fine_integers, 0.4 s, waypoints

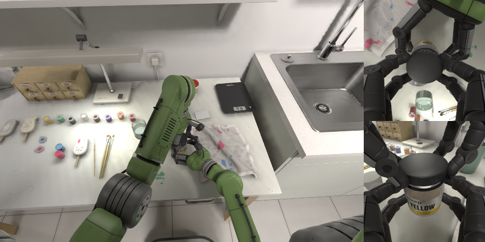R 494 -18 834, 76 59 -26, 62 -79 1, 51, tips 19 -34 146, 18 33 146, -18 33 146, -18 -34 146. L 495 -16 882, 0 0 -100, -84 54 0, 43, tips 19 29 146, 18 -29 146, -18 -27 146, -18 28 146. Camera 107 -5 1498, 60 -3 -80, -6 -100 0
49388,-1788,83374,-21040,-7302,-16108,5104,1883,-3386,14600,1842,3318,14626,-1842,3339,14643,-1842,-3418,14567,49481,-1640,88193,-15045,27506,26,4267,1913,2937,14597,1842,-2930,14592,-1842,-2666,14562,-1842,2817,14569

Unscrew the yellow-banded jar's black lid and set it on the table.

49427,-1858,83428,-21041,-7253,-16155,3684,1843,-929,13860,1842,-265,13269,-1842,-318,13267,-1842,123,13370,49415,-1558,88591,-20626,23630,66,2803,1823,518,13727,1842,628,13147,-1842,632,13134,-1842,-466,13243
